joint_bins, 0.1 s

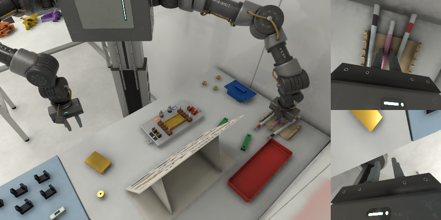R joints 96 15 -123 112 -59 -5 -24, 441 -138 123, 0 0 -100, 46 -89 0, 32. L joints 71 69 -122 54 -52 8 32, 324 771 20, -16 21 -96, 79 61 0, 18. Torso joints 883. Base. Camera 980 262 797, -68 -3 -73, -2 100 -2

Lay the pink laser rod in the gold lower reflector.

128 128 128 128 128 128 128 75 128 128 128 128 128 128 128 18 128 128 128 128
